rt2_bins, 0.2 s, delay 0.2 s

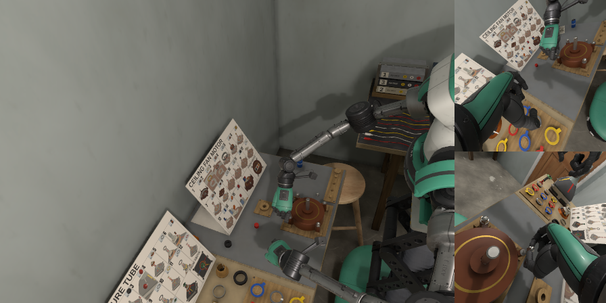R 469 79 69, -1 0 -100, -13 99 0, 2, tips 18 35 106, 18 59 108, 7 44 63, -10 42 56, -22 42 51. L 400 319 188, -11 -14 -98, -82 58 1, 31, tips 16 -15 107, 16 -78 108, 6 -44 75, -10 -40 66, -22 -39 59. Base. Camera 238 836 1235, 37 -62 -70, -91 -39 -13

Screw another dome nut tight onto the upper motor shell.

0 127 126 126 128 128 128 255 128 128 128 128 128 128 128 128 128 128 128 128 128 128 128 128 128 128 128 128 128 171 128 128 128 128 128 128 128 128 128 128 128 128 128 128 128 128 128 128
